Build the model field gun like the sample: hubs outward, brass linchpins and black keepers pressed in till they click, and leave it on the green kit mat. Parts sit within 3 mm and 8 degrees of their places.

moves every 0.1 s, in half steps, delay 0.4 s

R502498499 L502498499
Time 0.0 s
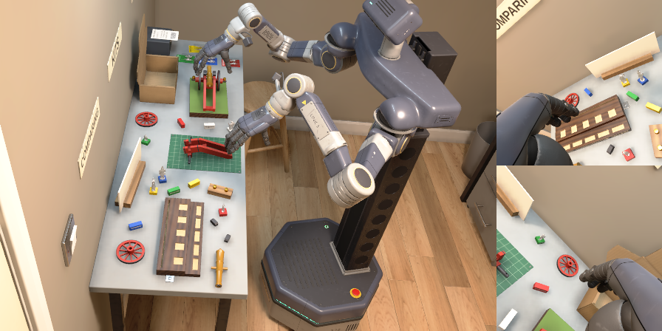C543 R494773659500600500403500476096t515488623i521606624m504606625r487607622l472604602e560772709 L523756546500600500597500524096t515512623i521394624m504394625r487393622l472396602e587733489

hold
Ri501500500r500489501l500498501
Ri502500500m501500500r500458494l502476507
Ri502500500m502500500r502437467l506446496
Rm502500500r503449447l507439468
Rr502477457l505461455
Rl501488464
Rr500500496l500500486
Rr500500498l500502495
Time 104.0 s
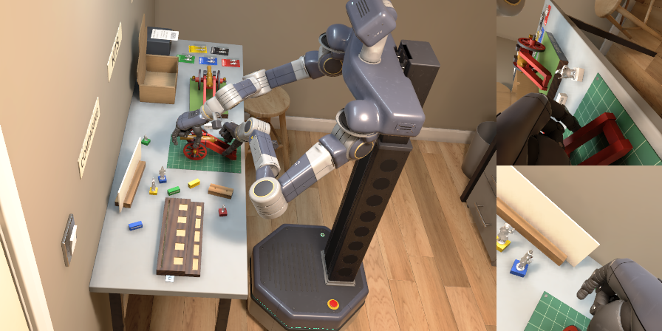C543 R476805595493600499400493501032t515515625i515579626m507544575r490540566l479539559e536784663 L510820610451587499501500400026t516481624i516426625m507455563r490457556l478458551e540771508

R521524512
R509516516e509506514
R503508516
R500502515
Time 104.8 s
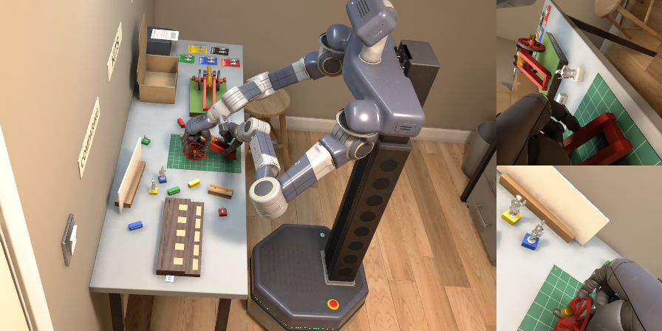C543 R484812598500600500400500501032t516515625i515579626m507544575r490540566l479539559e540789666 L510820610451587499501500400026t516481624i517426625m507455563r490457556l478458551e540771508

R486478481499500503500t498499500
R473470487500500506500t500500501
R467472494500500508500
R467482496500500508500
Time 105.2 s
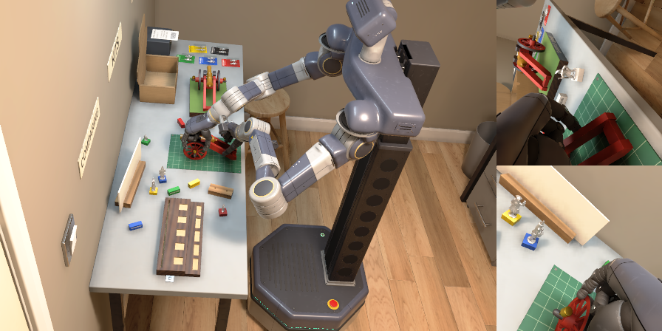C543 R484811598500600500400500501032t515514624i515579626m507544575r490540566l479539559e540789666 L510820610451587499501500400026t516481624i517426625m507455563r490457556l478458551e540771508

R479492498
R494496500
hold
hold
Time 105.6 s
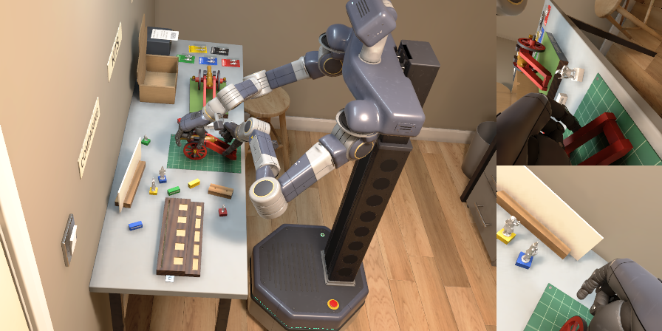C543 R478806595496600500400496501033t515514625i515579626m507544575r490540566l479539559e536785663 L510820610451587499501500400026t516481624i517426625m507455563r490457556l478458551e540771508

R504510505499500503500
R504520507
R503520503e507506508
R502518499
R500522500
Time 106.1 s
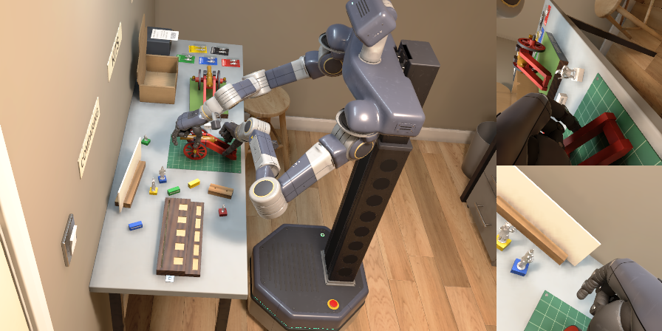C543 R476805595494600500400494501032t515514625i515579626m507544575r490540566l479539559e535784662 L510820610451587499501500400026t516481624i517426625m507455563r490457556l478458551e540771508

R500528500t499501499
R501536502t499502499
R501540502 Lt508461486
Rt500502500
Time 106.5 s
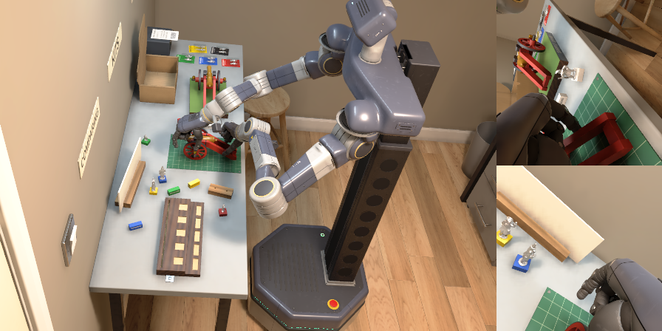C543 R476809595493600499400493501033t516513625i515579626m507544575r490540566l479539559e537786663 L510820610451587499501500400026t516481624i517426625m507455563r490457556l478458551e540771508

Rt500503501
R501520504
R501510504
R501498504t501503501
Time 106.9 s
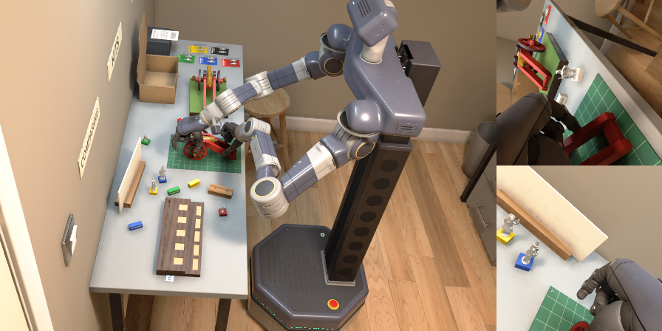C543 R476811595494600499400494501034t515513623i515579626m507544575r490540566l479539559e538787663 L510820610451587499501500400026t516482624i516427625m507455563r490457556l478458551e540771508

R501484504t501503501
R501466504
R502452508t500499500e485478505
R504454520
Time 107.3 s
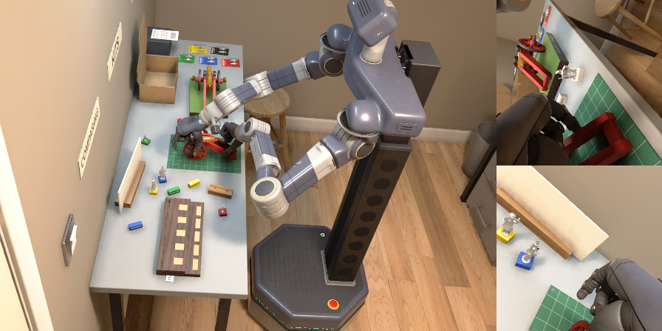C543 R476811595495600499400495501033t514513624i515579626m507544575r490540566l479539559e537786663 L510820610451587499501500400026t516482624i517427625m507455563r490457556l478458551e540771508

R502460535
R501476556t500499500
R502492575
R503500583e532516557
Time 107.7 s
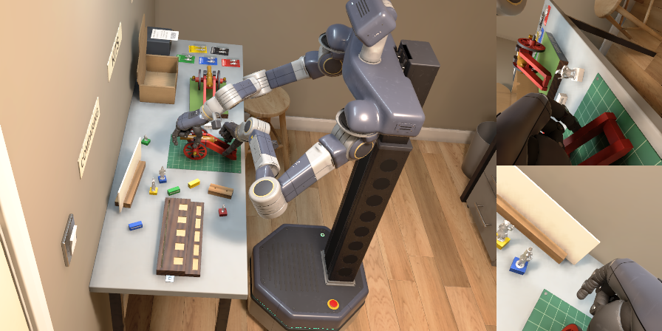C543 R476804596494600500400494501030t515516625i515579626m507544575r490540566l479539559e535784663 L510820610451587499501499400026t516482624i517427625m507455563r490457556l478458551e540771508

R502502581e534512554
R502510573e535516546
R502518560e536518535
R503526537
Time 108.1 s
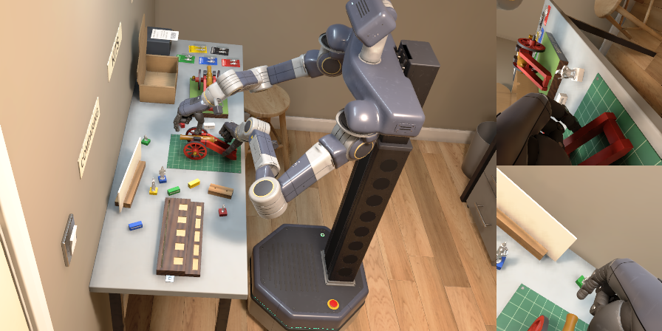C543 R476799608493600500400493501032t515515625i515579626m507544575r490540566l479539559e538785671 L510820610451587499501499400026t517482624i517427625m507455563r490457556l478458551e540771508

R503528516
R502518506
R501506502
hold
